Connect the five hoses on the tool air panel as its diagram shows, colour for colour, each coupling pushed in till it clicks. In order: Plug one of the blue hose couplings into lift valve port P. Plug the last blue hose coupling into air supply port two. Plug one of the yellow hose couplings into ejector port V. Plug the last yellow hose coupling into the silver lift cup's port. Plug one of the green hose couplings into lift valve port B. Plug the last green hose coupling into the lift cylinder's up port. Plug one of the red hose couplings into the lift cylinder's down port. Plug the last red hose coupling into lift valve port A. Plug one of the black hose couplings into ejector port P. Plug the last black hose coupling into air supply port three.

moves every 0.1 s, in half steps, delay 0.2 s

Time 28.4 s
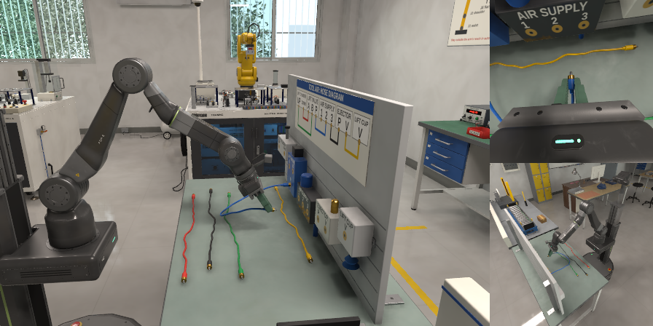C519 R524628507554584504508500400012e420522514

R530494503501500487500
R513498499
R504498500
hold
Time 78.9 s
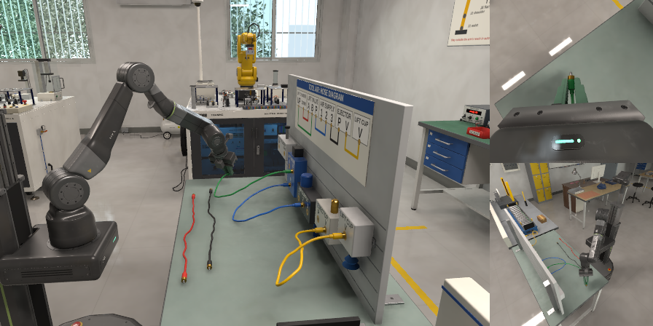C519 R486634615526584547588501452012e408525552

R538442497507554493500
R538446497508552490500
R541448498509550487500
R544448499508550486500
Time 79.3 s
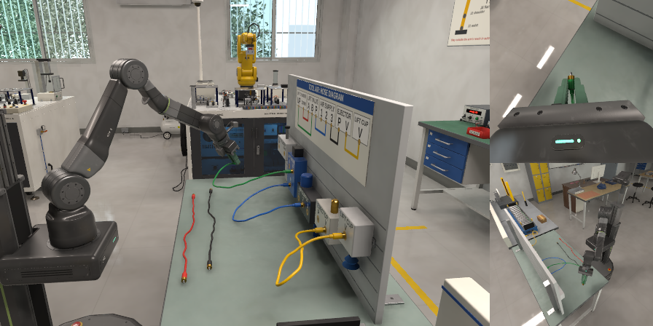C519 R494622615544582536563500422012e403523552

R550448497506552487500
R558450495504552488500
R568454495502550492500
R577466499501534497500
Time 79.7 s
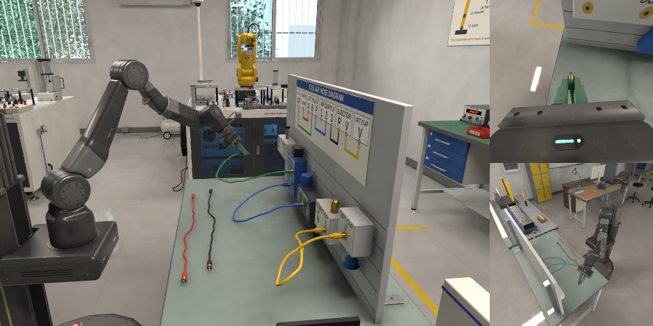C519 R504611615562576519530500405012e403524554

R579480502
R567490501502504499500
R548494501
R526496500
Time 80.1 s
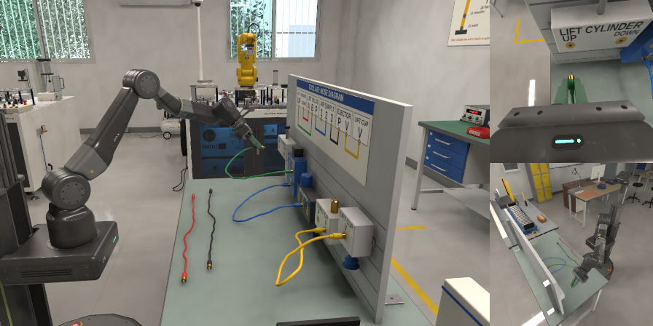C519 R519605616566575507511500401012e410532560

R512496500
hold
R499498498
hold
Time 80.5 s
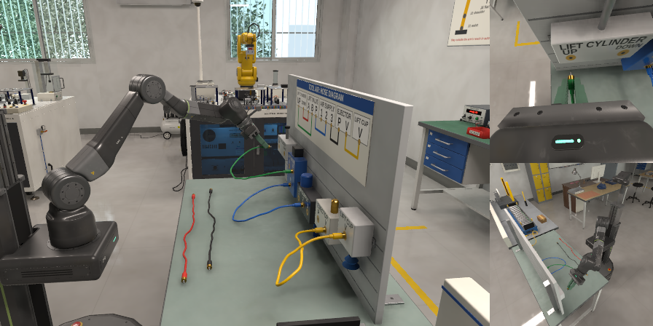C519 R526605617566575507510500400012e415536562

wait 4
R505496497
R512496497
R520498497
R521498499500498500500
R521496499
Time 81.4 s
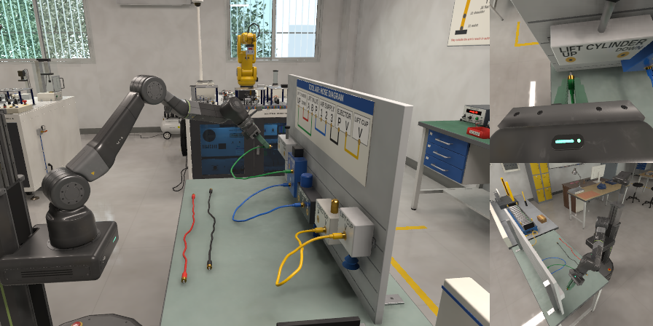C519 R528605616566575507510500400012e416537562

R516496499
R513496499
R511498498
R511498498
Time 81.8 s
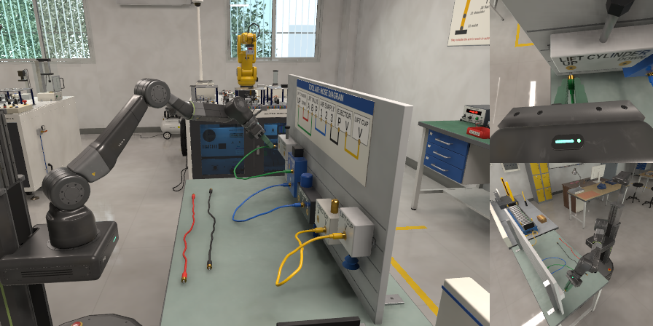C519 R532605617566575507511500401012e419540563

R511498498
R512498500501500497500
R514498500
R519498500
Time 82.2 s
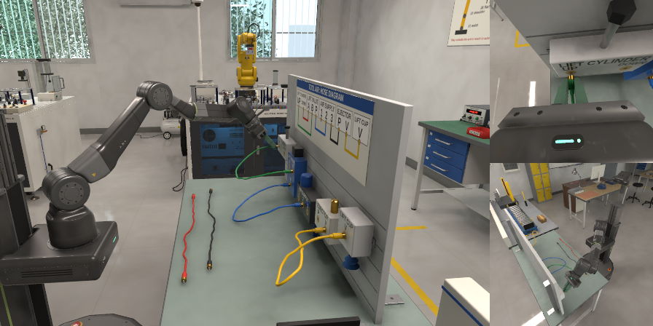C519 R535605617566575507510500401012e420542564

R523500502
R525500503501498494500
R525500503
R525500503
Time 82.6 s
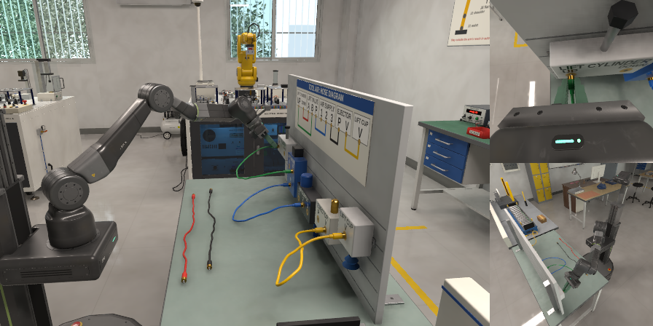C519 R536605617566575506510500400012e422545565

R527500502
R527500502502500492500
hold
hold
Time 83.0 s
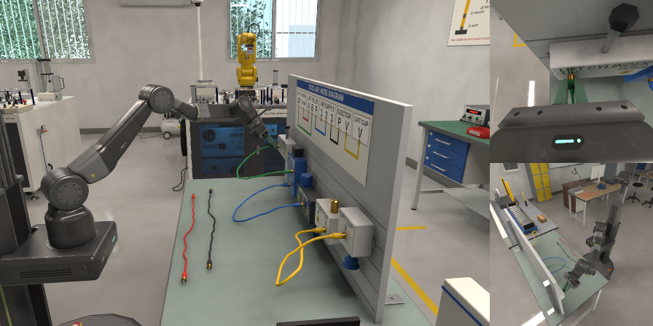C519 R537605617565575506510499401012e423546565

R513500501502498496500
R503498501503498498500
R494498499
R492498498
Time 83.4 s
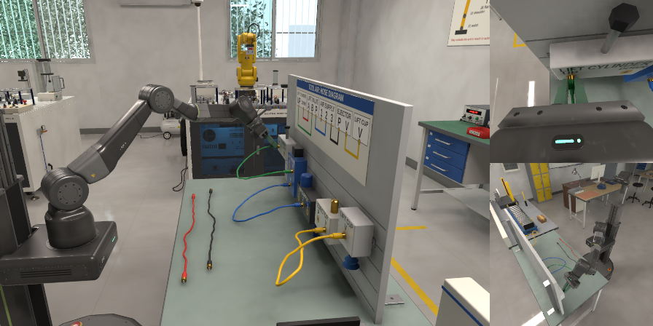C519 R537605617565575506510499401012e422545565

R492498498500500500500
hold
hold
R496496498500500500500 B500500500
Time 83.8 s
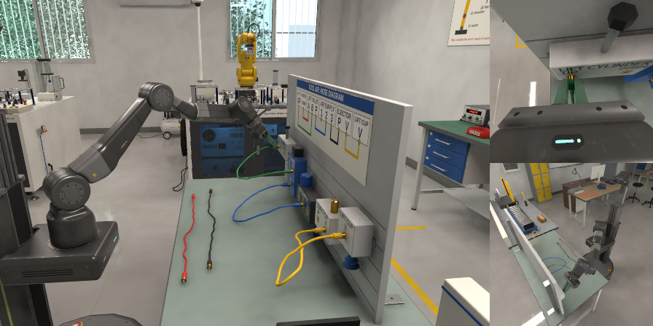C519 R537605617566575508511501401012e421543564

hold
hold
hold
R498498497
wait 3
R496498498500500500516
hold
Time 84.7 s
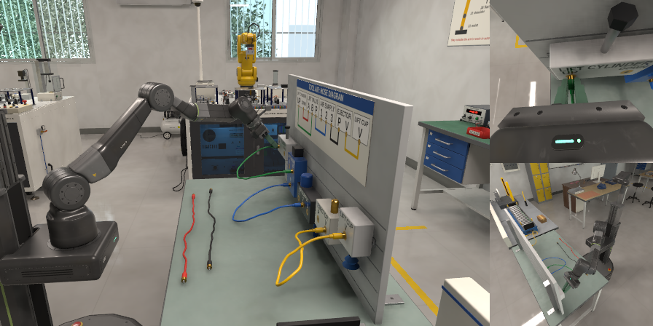C519 R537605617566575508511501401012e421543564

hold
hold
R499496498
R494494499
R483490499
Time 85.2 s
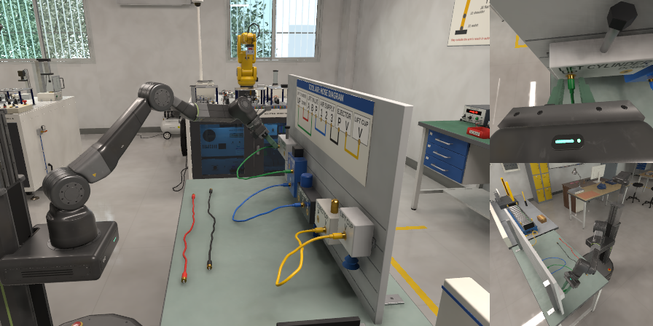C519 R536605617566575507511500401028e421543564

R464474494
R446456489
R427448477500494500500
R411452466498484501500
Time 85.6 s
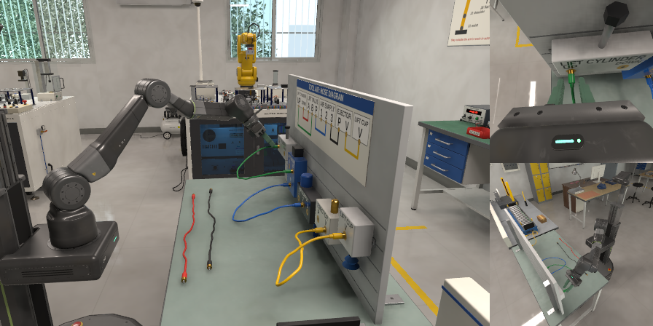C519 R531601616566575507511500401028e419540563

R402464457499470503500
R404480452501456502500
R409494448501448502500
R412502449498448501500
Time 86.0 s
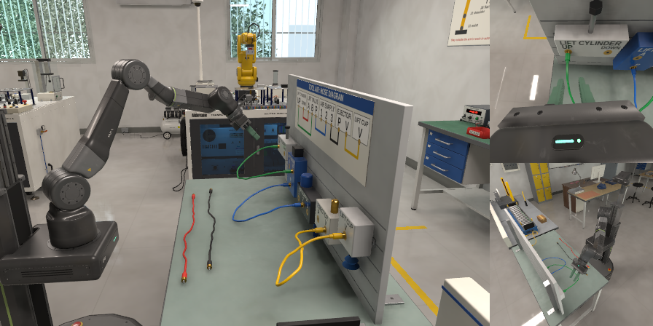C519 R513593609564575518527500404028e405523552

R417506450498448501500
R420512451499450503500
R424516451499450503500
R424520451498450501500
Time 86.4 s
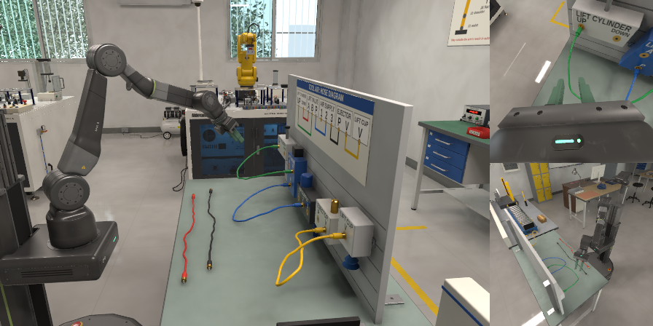C519 R495594598552575540561500421028e391511536

R423526449498448501500
R419530447498446501500
R418536445499444503500
R418540445499444503500
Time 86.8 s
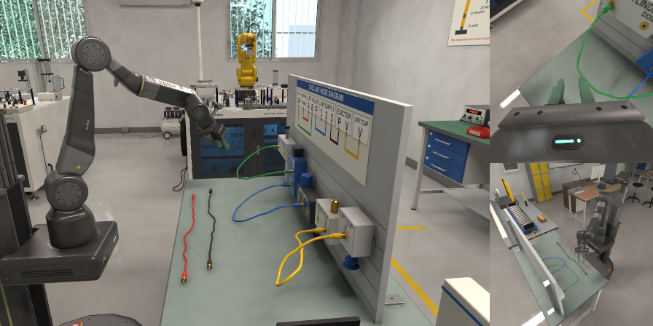C519 R481598588537576554583499444028e384507525

R419550447498444501500
R419560447498444501500
R425574452499452503500
R436588462499466503500
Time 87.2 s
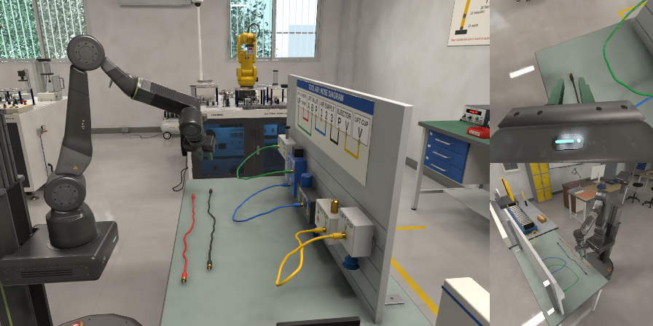C519 R464607576513576564598499481028e384506519

R454588479498480501500
R475576497
R487552506
R494526506500498500500
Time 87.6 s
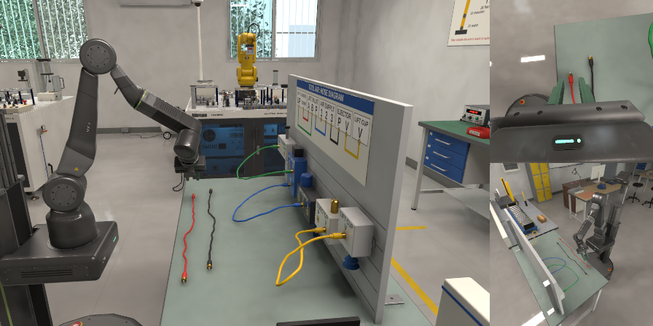C519 R451624568496576565600500507028e392508520

R499510503
hold
hold
hold
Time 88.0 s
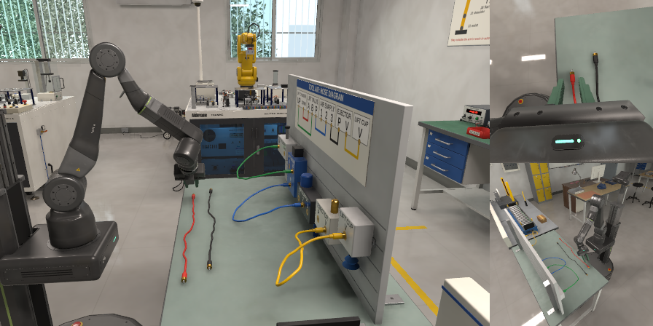C519 R449632569495576564600500509028e398511522

hold
R499506506
R498516515
R498536527
R500552533500498500500
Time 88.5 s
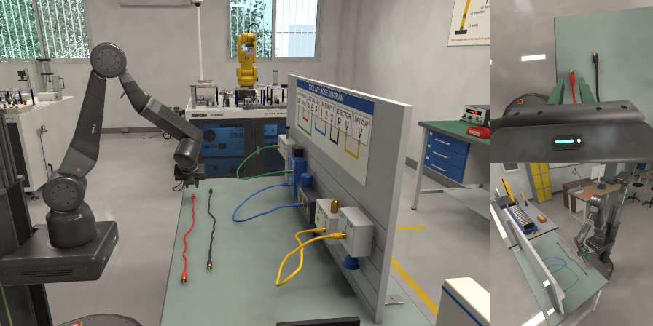C519 R449632570495576564600500509028e399511523

R499556524
R499548513
R498530504
R497514499
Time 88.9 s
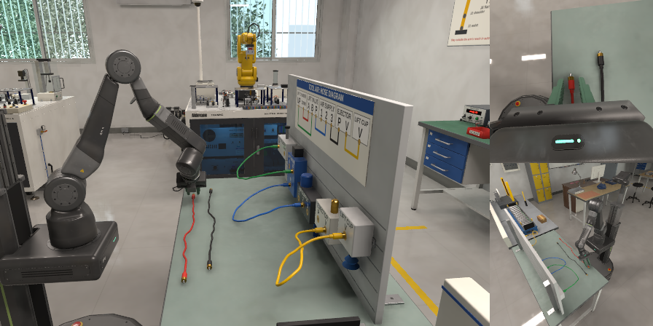C519 R449642576494576564600500510028e407516528

R499504498
hold
hold
R499500498500500500472
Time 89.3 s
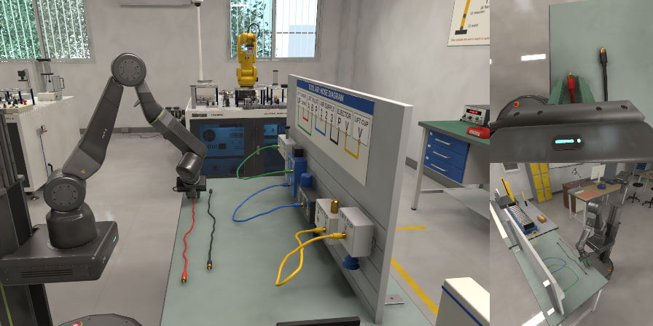C519 R449647576494576564600500510028e410518530

hold
hold
hold
hold
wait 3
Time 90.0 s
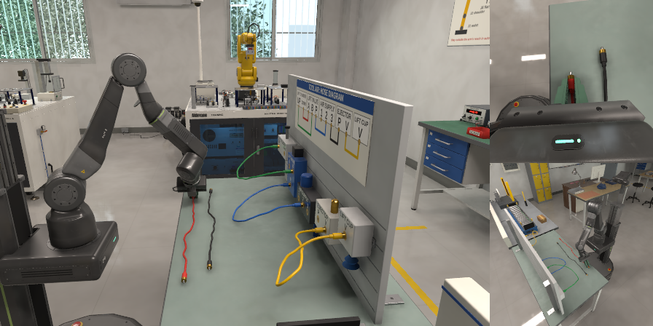C519 R449647576494576565600500510012e410518530

R497492499
R500478500
R508450502500504500500
R519424504497510499500
R540416508493528500500
R561422514491546501500
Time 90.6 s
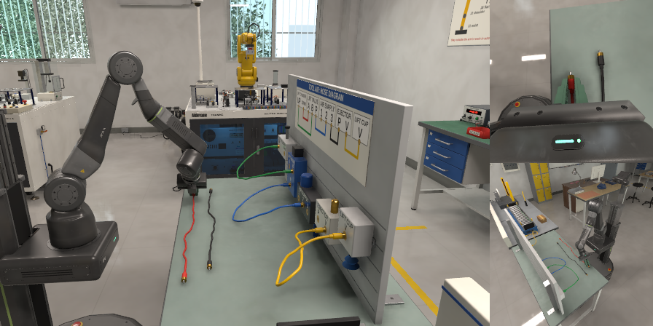C519 R450642577494576564600500508012e406516528

R572436514489558502500
R574446513489562502500
R576454512491564501500
R576458512494564501500
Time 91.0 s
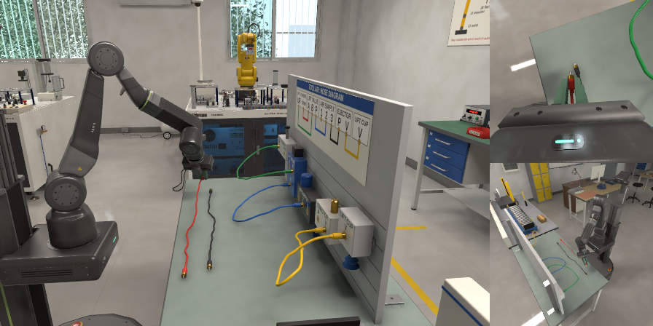C519 R462626579512580558598501479012e394510526

R576462512498562501500
R576466512502560499500
R575470510502558496500
R574472508503556493500
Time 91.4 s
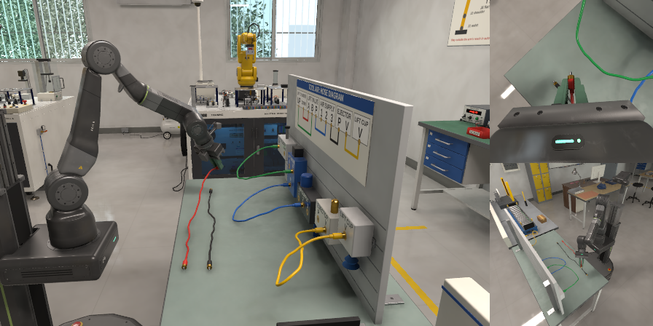C519 R476617582532583545582500442012e390509530

R574474508505556492500
R577476506504556491500
R586478505503556489500
R596478506503552489500
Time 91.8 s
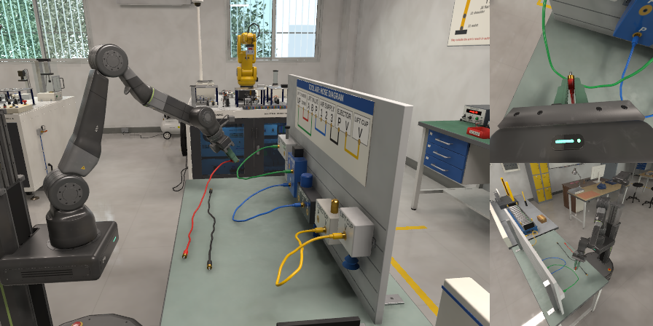C519 R494610585552581527546500411012e394512536

R603482506502536492500
R603486506501518494500
R583492505
R558496502
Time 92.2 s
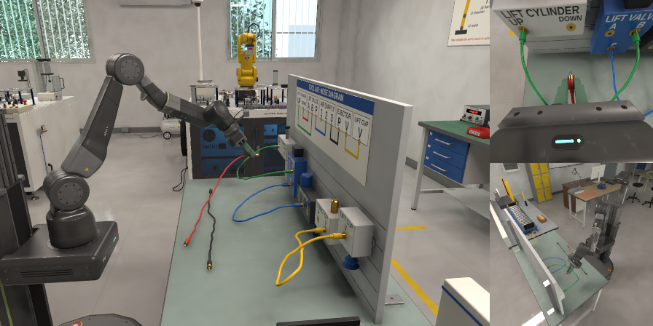C519 R514606587563577508513500401012e405520544

R531496500
R514496500
hold
hold
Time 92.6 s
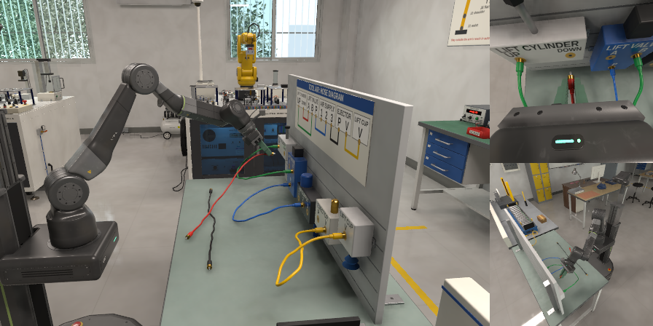C519 R528605589564576507511500401012e414526547

hold
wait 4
R506498499500502500500
R513498499
R518498498
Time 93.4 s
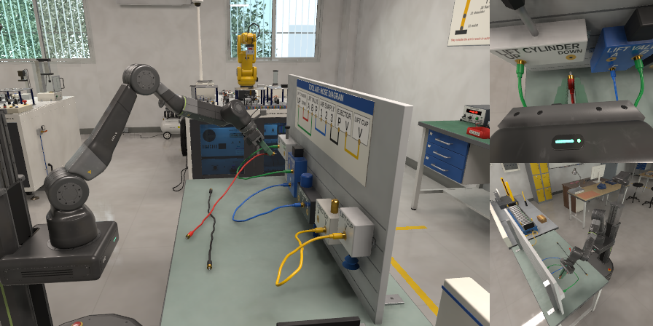C519 R529605589564576507511500401012e414527548

R520496497
R520496497
R518496498
R513498499
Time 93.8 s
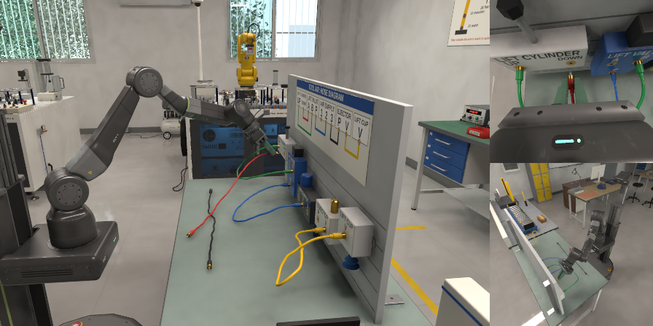C519 R533605589564576506510500400012e417529549

R511498498
R511498498501500497500
R512496500
R513498501501500497500
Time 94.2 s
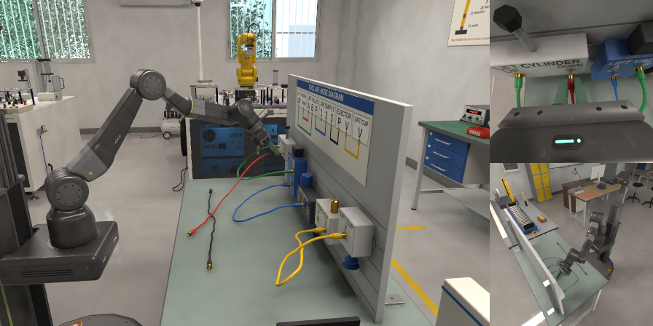C519 R536605589564576506510500400012e419531549

R517498501
R520500502
R523500502501500494500
R527500502
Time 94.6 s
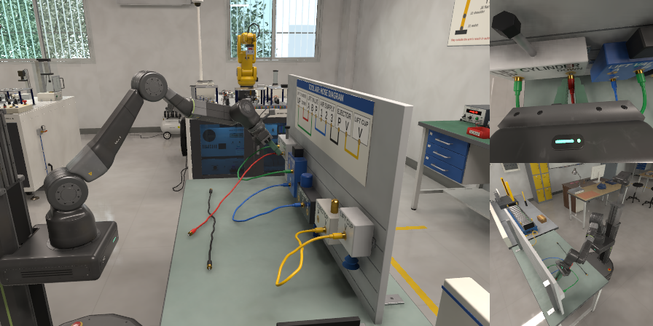C519 R538605589565576506509500400012e421533550

R532500501
R530500503
R527500502502498492500
hold
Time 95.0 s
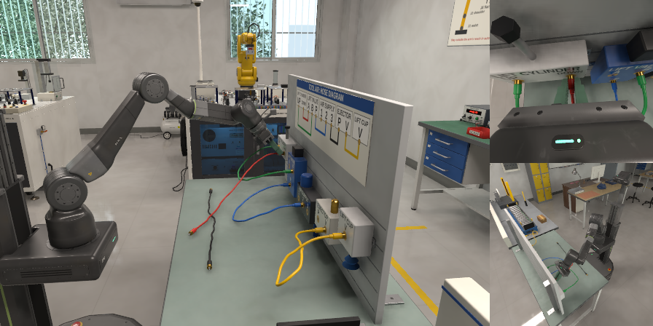C519 R539605589564576505509499400012e422534550

hold
R513498501502500496500
R503498501502500499500
R494498499
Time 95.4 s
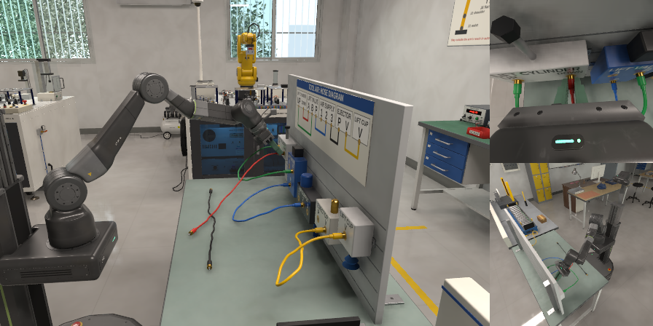C519 R539605589565576505509499400012e422534550

R492498498
R491498496
hold
hold
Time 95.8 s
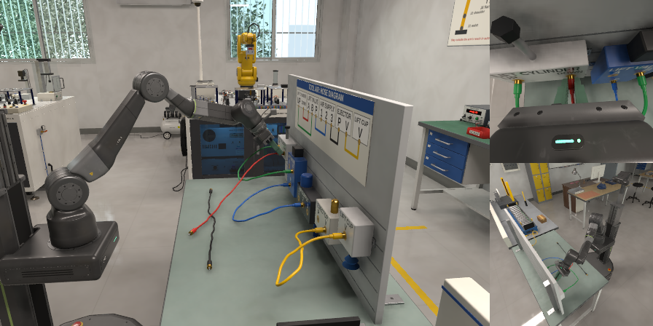C519 R539605589565576506509500400012e421533550

R496496498500500500500 B500500500
hold
hold
hold
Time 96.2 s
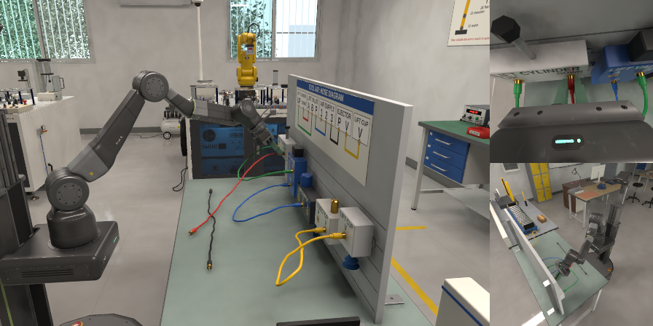C519 R539605589565576506509500400012e421533550

R498498497
hold
hold
hold
R497498499500500500516
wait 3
R498498497
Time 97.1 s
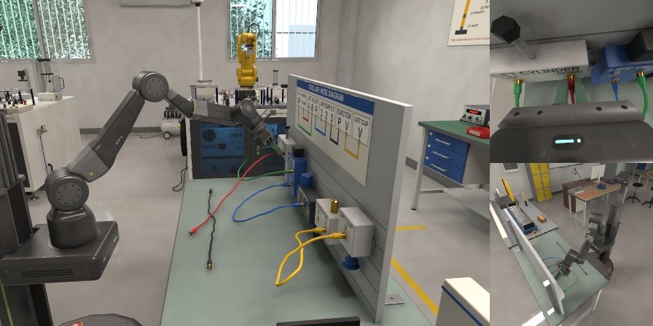C519 R539605589565576506510500400014e421533550

hold
R496496498
R487490499
R475482497
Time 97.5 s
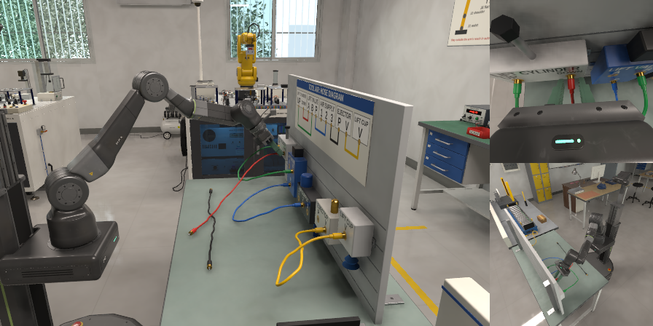C519 R539605589565576506510500400028e421533550

R453462489
R433448480499506503500
R414448457499520503500
R407460438500534500500
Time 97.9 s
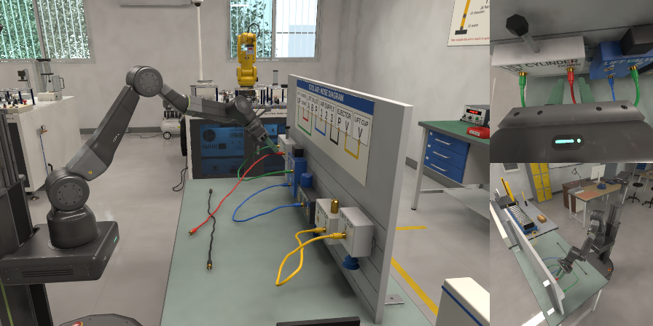C519 R532600588565576506509500400028e416528548

R414474426500548500500
R425490425500558500500
R432502425501562502500
R433506424501564502500
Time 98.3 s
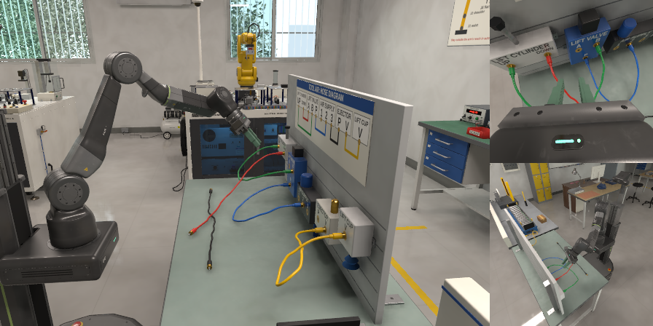C519 R516592577564576491487500401028e402517541

R436508424498564501500
R436514424498564501500
R436518424500564500500
R436522424501564502500
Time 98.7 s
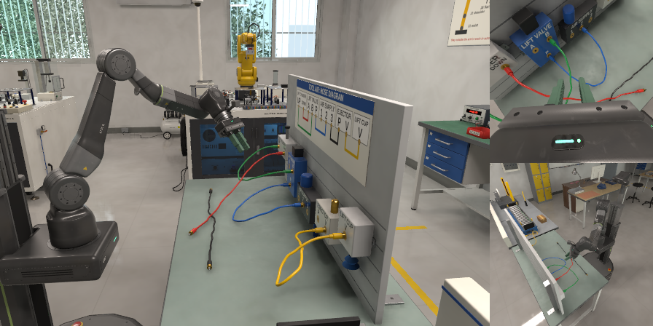C519 R502594561554576464444500417028e398514539

R438524428501564502500
R439528429500564500500
R439532429500564500500
R440534431501564502500
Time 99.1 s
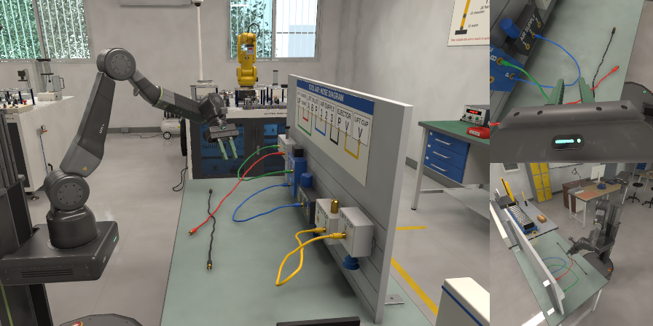C519 R488599543529577443410501456028e398514538

R442536433501564502500
R443542434501562502500
R444548436500562500500
R445556438500558500500
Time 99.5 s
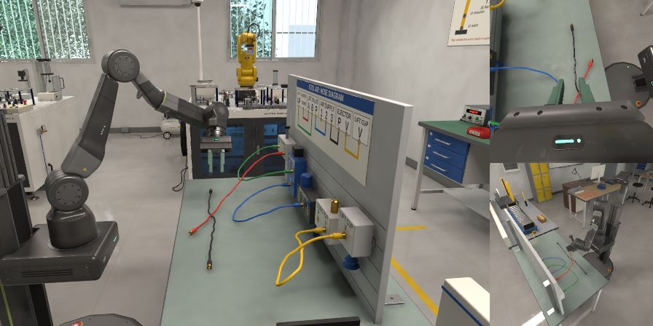C519 R476607529499577437400500501028e402515536

R448570436500546500500
R453578440500532500500
R467572455500516500500
R479560471
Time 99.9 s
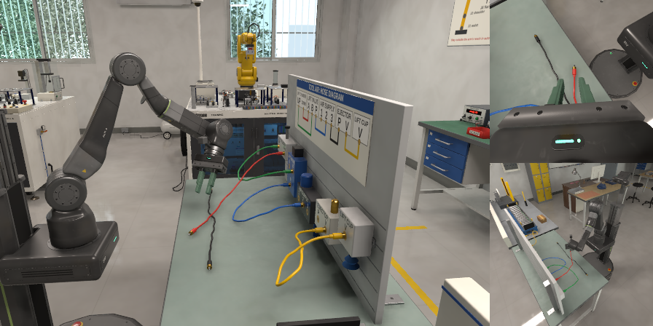C519 R465620515476577441408500539028e409518533

R489538483
R495518492
hold
hold
